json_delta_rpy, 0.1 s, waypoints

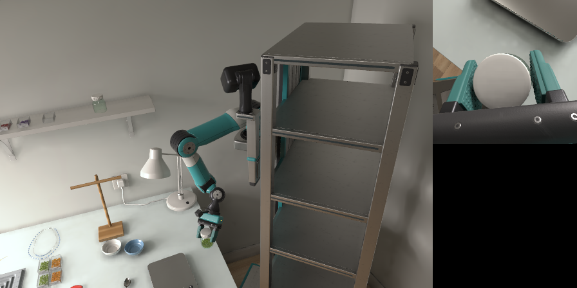R 322 262 117, 0 68 -73, 100 0 0, 55. Camera -252 1171 1171, 42 -77 -49, -89 -44 -6

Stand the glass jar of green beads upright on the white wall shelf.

{"arm": {"position": {"x": 16.9, "y": 7.3, "z": 67.9}, "rotation": {"roll": -0.1, "pitch": -0.4, "yaw": 0.3}, "grip": 0.48}}
